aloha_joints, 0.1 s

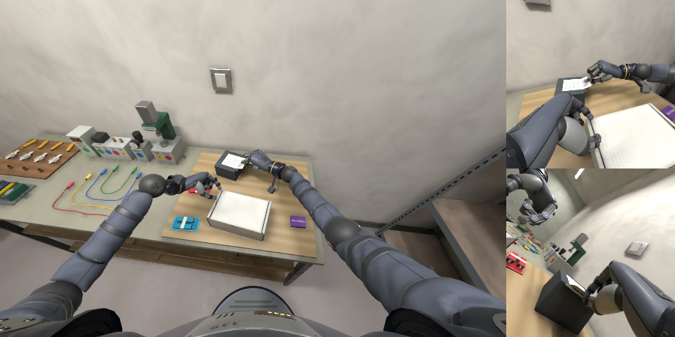R joints 39 5 -33 44 129 -42 -116, 674 42 101, 46 65 -61, 24 57 79, 0, tips 15 39 125, 17 52 126, 6 44 73, -10 40 65, -21 39 58. L joints 12 39 -21 107 67 -55 18, 493 144 128, -14 -60 -79, -96 26 -3, 17, tips 15 -24 124, 15 -70 126, 6 -44 74, -10 -41 66, -21 -39 60. Torso joints 775. Base. Head 0 49. Camera 129 0 684, 66 0 -75, 0 -100 0
[0.210, 0.679, -0.364, 1.859, 1.173, -0.956, 0.319, 0.18, 0.015, -0.024, 0.124, 0.015, -0.070, 0.126, 0.006, -0.044, 0.074, -0.010, -0.041, 0.066, -0.021, -0.039, 0.060, 0.674, 0.083, -0.584, 0.760, 2.247, -0.730, -2.023, 0.00, 0.015, 0.039, 0.125, 0.017, 0.052, 0.126, 0.006, 0.044, 0.073, -0.010, 0.040, 0.065, -0.021, 0.039, 0.058, 0.775, 0.000, 0.000, 0.000, -0.001, 0.851]

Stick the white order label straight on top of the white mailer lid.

[0.209, 0.679, -0.364, 1.861, 1.172, -0.956, 0.320, 0.18, 0.015, -0.025, 0.124, 0.015, -0.070, 0.126, 0.006, -0.044, 0.073, -0.010, -0.041, 0.066, -0.021, -0.039, 0.060, 0.671, 0.095, -0.596, 0.801, 2.234, -0.709, -1.987, 0.00, 0.016, 0.051, 0.120, 0.018, 0.042, 0.122, 0.006, 0.044, 0.070, -0.010, 0.040, 0.062, -0.020, 0.039, 0.055, 0.775, 0.000, 0.000, 0.000, 0.002, 0.850]
